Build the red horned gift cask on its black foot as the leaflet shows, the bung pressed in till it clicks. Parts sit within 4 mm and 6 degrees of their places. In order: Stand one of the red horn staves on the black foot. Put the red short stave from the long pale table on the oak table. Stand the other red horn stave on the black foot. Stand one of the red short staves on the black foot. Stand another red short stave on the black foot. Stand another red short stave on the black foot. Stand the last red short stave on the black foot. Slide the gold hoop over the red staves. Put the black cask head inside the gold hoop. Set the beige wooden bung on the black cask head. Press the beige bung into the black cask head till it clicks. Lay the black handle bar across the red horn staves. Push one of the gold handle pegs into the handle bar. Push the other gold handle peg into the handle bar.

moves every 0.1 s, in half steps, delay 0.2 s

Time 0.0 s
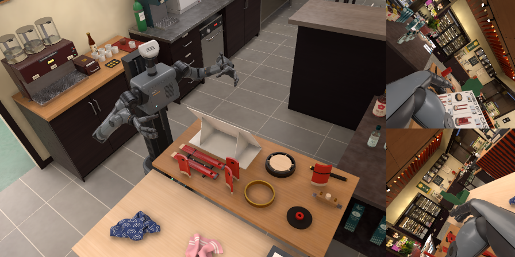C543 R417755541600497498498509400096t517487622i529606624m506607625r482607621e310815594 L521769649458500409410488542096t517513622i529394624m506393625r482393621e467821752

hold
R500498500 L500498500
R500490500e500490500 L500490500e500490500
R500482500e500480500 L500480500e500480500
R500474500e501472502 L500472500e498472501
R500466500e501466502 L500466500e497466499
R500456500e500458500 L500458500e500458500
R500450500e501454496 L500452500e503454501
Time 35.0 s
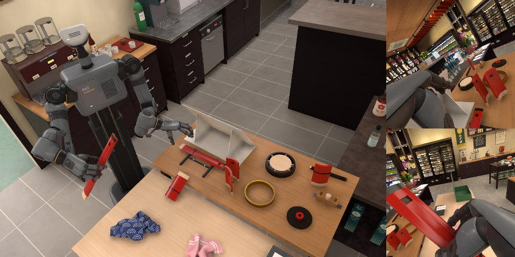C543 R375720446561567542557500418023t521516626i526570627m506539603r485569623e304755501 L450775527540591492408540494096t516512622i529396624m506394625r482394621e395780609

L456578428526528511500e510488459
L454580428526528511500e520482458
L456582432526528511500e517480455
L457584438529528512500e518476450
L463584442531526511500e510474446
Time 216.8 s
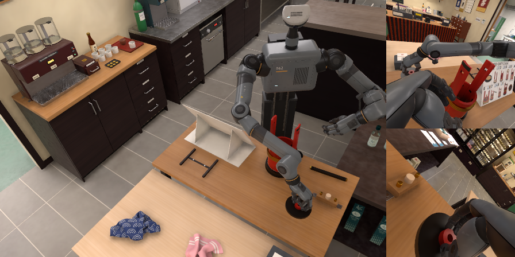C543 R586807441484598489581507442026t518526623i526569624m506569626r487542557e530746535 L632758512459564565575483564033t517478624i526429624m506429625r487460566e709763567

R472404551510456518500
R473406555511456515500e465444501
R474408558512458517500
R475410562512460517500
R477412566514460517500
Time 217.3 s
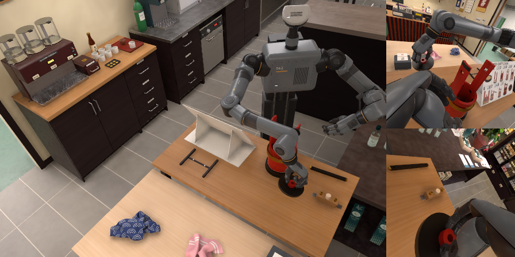C543 R579784452474596487595523476026t518526623i526569624m506569626r487542557e517733535 L632758512459564565575483564033t517478624i526429624m506429625r487460566e709763567

R477412568516462516500
R482414569516464516500t499522493i500497499m500480491r500501499
R487416571517466514500
R492418574519468513500
R499418576521470512500e502458499
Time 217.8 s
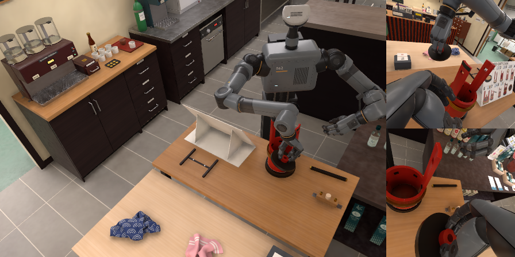C543 R572758473463592485590539518026t517526623i526569624m506569625r486543556e510721537 L632758512459564565575483564033t517478624i526429624m506429625r487460566e709763567

R507420577522470510500e504442501
R516422579525472505500e506428505
R525428578525476500500e508430506
R535440577530480495500e514442504
R543458577532484490500e515466500
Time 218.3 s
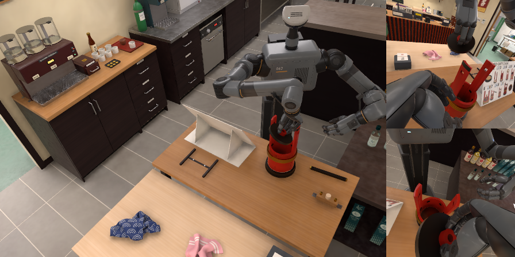C543 R573737494460591491578539549026t517526623i526569624m506569625r486543556e510707538 L632758512459564565575483564033t517478624i526429624m506429625r487460566e709764566

R541486569531488484500
R533510559527492479500
R519530547523496480500
R505536536516498484500
R500524521508498491500
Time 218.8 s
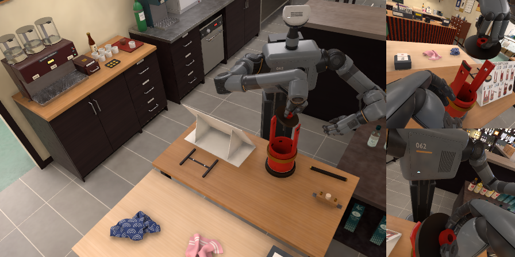C543 R584732513472595510573515566026t517526623i526569624m506569625r486543556e511701539 L632758512459564565575483564033t517478624i526429624m506429625r487460566e709763566

R500506508503500497500
hold
hold
R500500500506488492500t499522493i501498500
R499502503512478484500
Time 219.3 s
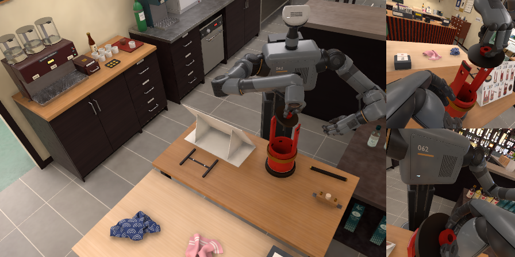C543 R584736517477596515573507567026t517526623i526569624m506569625r486543556e508705540 L632758512459564565575483564033t517478624i526429624m506429625r487460566e709763566

R501518502509484489500
R500536500e499516498
R501544502e496510501
R501544502
R500544500
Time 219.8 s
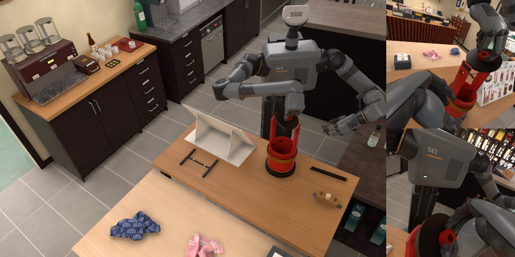C543 R584742517482597518566498575027t516526623i526569624m506569626r486543556e509709538 L632758512459564565575483564033t517478624i526429624m506429625r487460566e709763567

R498542501497500499500i501498499m500479490
R493530504490500488500
R490518509482500476500
R489514512476500472500
R487514512476500472500
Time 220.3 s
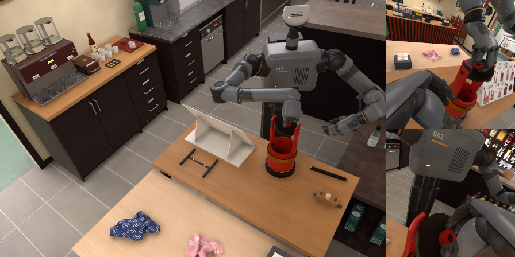C543 R584752517485598515566498575027t516526623i526569624m506569625r486543556e506714540 L632758511459564565575483564033t517478624i526429624m506429625r487460566e709763566

R488514510478500471500
R490518507479500473500
R495536504488500483500e473508534
R499554503i501498500
R500562500500500500500
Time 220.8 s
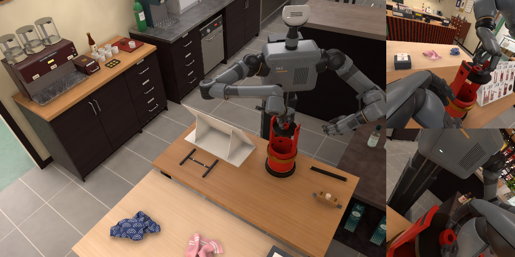C543 R582757519514599492565497576027t516526623i526569623m506569625r486543556e492717553 L632758512459564565575483564033t517478624i526429624m506429625r487460566e709763566

R499564498
R500564500
R501560502
R499546503
R500532500
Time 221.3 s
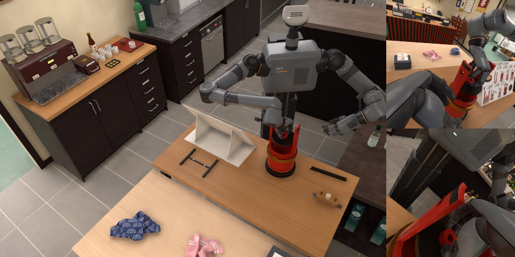C543 R582775519515599493565496576027t516526623i526569624m506569625r486543556e491723555 L632758512459564565575483564033t517478624i526429624m506429625r487460566e709763566

R500528500
R500524500t501522493i501498500e500502500
R500514500
R498504501
Ri501498500m500478490
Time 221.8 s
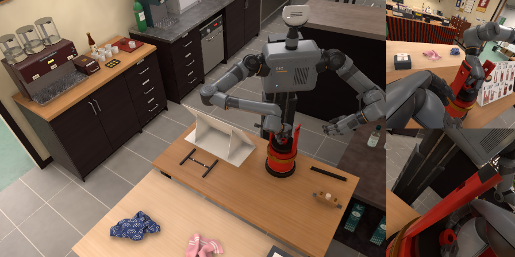C543 R582784519515599493565496576027t516526623i526569624m506569625r486543556e492727555 L632758512459564565575483564033t517478624i526429624m506429625r487460566e709763566

Ri501498500
R500500500498500501500i501498500
R502500499490500507500i501498500
R503502501484500516500i501498499
R503504501i501498499
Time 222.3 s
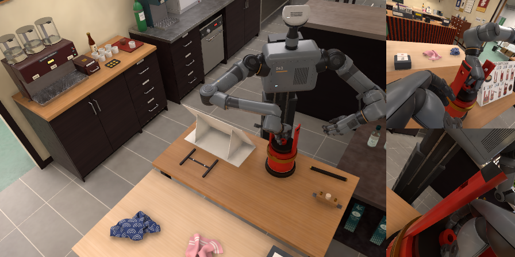C543 R581784519514599492565497576027t516526623i526569624m506569625r486543556e492727555 L632758512459564565575483564033t517478624i526429624m506429625r487460566e709763567

R503506501497500503500i501499499
R500508500i501499500
R500508500i501499500
R501506504i501498500
R504504505i501498500
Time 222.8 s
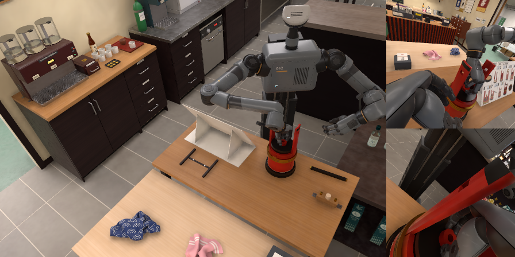C543 R582786519507599484565507576027t516526623i526570624m506569625r486543556e492726554 L632758512459564565575483564033t517478624i526429624m506429625r487460566e709763566

R501502502505500496500i501498500
R497504499508500493500i501499500m500478489
R496504495510500491500i501499499
R497506497510500491500i501499500m500479490
R497510499507500496500i501499500
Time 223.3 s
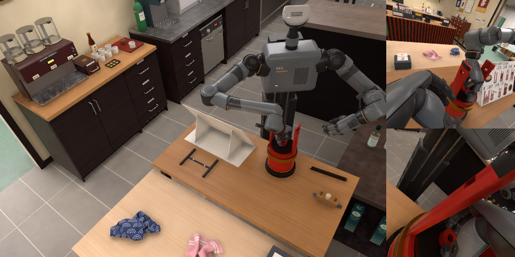C543 R582787519511599488565502576027t516526623i526569624m506569625r486543556e492728554 L632758512459564565575483564033t517478624i526429624m506429625r487460566e709763566

R499512498i501499500
R500512500i501498500
R500512500i501499500
R499514498i501499500
R497514499i501499500
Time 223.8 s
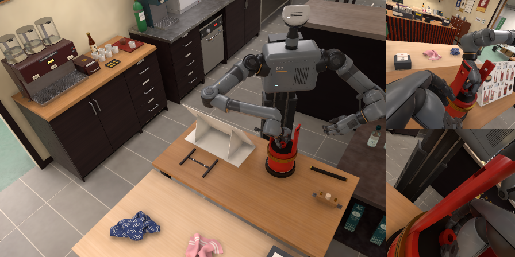C543 R582790519514599493565497576027t516526623i526569624m506569625r486543556e493730554 L632758512459564565575483564033t517478624i526429624m506429625r487460566e709763566

Ri501499500m500478490
Ri501499500
Ri501498500m500479490
Ri501498500
R500502500t500517496i501499500m500484493 L499500496499500498500t500502500i500497500m500497500
Rt500506499m500494498 L497506476496498493500t500506500i501494501m500494500
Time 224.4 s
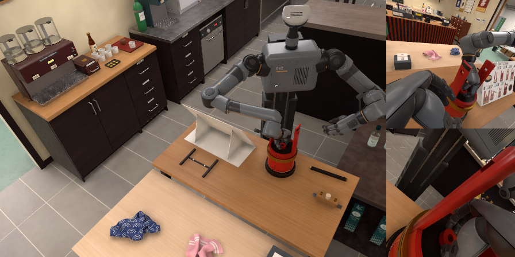C543 R581792518513599492565497576027t516526623i526569624m506569625r486543556e493731554 L632758512459564565575483564033t517478624i526429624m506429625r487460566e709763566

Rt500499500i500501500m500501500 L493516456492494488500
Rt500499500i500502500 L489534445488490481500
R500502500t500499500i500503500m500501500 L487552439483488474500i500499500
Rt500498500i500503500m500502500 L486564435481488472500
R500498500t500493500i501506500m500506500r500499502 L487572431479488473500
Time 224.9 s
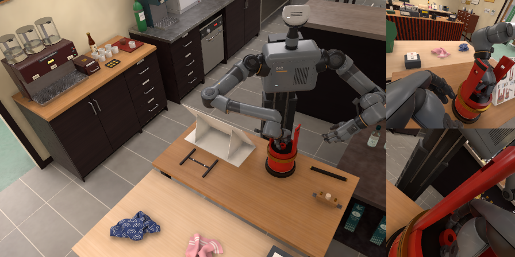C543 R581792518513599492565497576030t516524623i526571624m506571625r486543556e493731554 L630764501464573559569479569044t517483624i526423625m506423625r487460566e708761561

R500482500t500488500i501508500m500509499r500499505 L487576424477490474500
R498464501t501490500i500505500m500506499r500499506 L486578421478490476500
R494448502500502500500t501496500r500499505 L486578421476490478500
R492436500498506501500r500499505e488460508 L485574419473490479500
R486422494495516504500r500499504 L487570418471490480500
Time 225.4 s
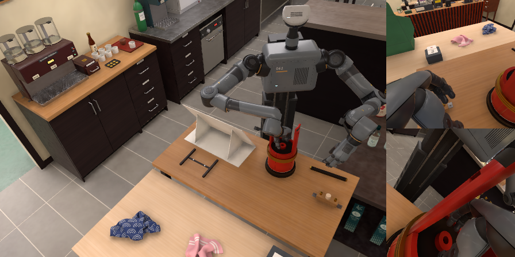C543 R581787519514599492565497576049t517514623i526579624m506579624r487542561e492730555 L627785480479589541556477579044t517484624i526423625m506423625r487460566e702760553

R477410488493526504500r500499503 L489566418471490480500
R467400483491532505500 L490558421469490482500
R458396480489538505500r500500501 L490550428468490485500
R451396478489544505500 L493546437471490488500
R449398476489546505500 L495540449474492489500
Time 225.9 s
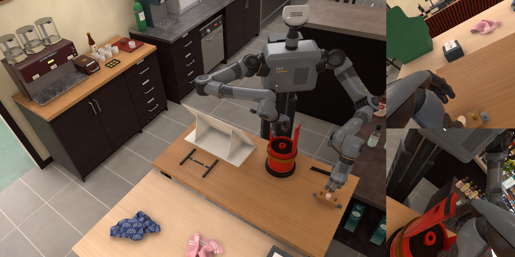C543 R574763515507598483580504560049t517514623i526579624m506579624r487540566e486716561 L625804457494599515546489588045t517484624i526423625m506423625r487460566e691762546

R445402471489548505500e485442559 L497524470
R441408466487552506500 L499508490493498498500
R443414457487556504500
R445422450485556505500 L499500503
R446434441482554503500
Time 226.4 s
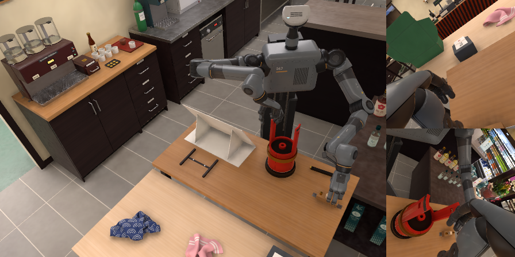C543 R560738508493596473597512521049t517514623i526579624m506579624r487540567e481701578 L624810447500600501541499591044t517484624i526423625m506423625r487460566e685764544

R453444431480552504500
R462452420478552503500
R472462410473552502500
R481472399469550501500
R489480392466546500500e516516445
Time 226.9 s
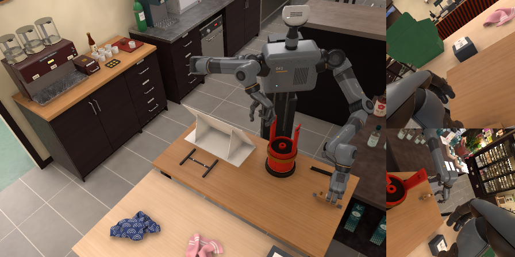C543 R545719488473590465592512462049t517514623i526579624m506579624r487540567e482697580 L624810448500600500541500591044t517484624i526423625m506423625r487460566e685764544

R499490391464542499500e521516441
R506498393461536497500e523526440
R509506403463530497500
R511512408467524496500
R512518410479512498500
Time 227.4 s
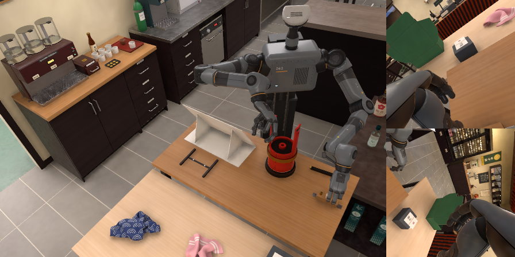C543 R542714459459578453568492427049t517514623i526579624m506579624r487540567e487702564 L624811448500600500541500591044t517484624i526423625m506423625r487460566e685764544

R510524411492504500500
R504532419
R500534433
R499524463
R501508489
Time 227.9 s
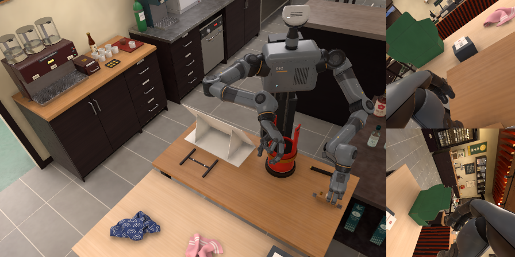C543 R543719435455573448560482422049t517514623i526579624m506579624r487540567e496710549 L624811448500600500541500591044t517484624i526423625m506423625r487460566e685764544

hold
hold
R503502501
hold
L499502498
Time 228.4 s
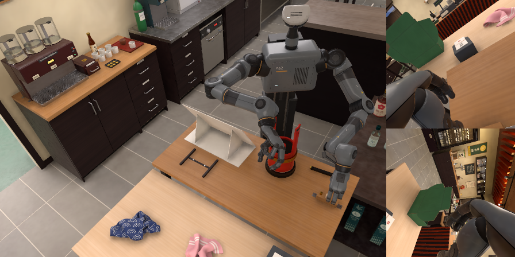C543 R543720432455573448561482423049t517514623i526579624m506579624r487541567e499712546 L624810448500600500541500591044t517484624i526423625m506423625r487460566e685764544

hold
hold
hold
hold
L508524531
L513548561
